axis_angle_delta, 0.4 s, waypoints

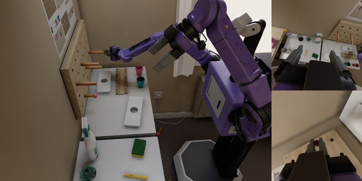R 731 -524 965, 70 -67 -24, 0 34 -94, 18. L 491 185 1353, 71 0 -71, 0 -100 0, 94. Base. Camera 586 750 1723, -4 -74 -67, -100 6 -2

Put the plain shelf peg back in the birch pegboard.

right position: 2.3 0.0 0.0; gripper: 0.0
left position: 0.0 0.0 0.0
base: 0.0 0.0 0.0
